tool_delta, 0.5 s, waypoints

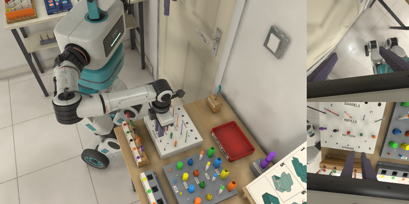R 25 903 562, -1 100 0, 38 1 -93, 19. L 87 703 1181, 0 100 0, -32 0 -95, 128. Base. Camera 988, 0 78 62, 100 0 0

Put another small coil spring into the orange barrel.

R507503564499501500500 L500500500 B500500500
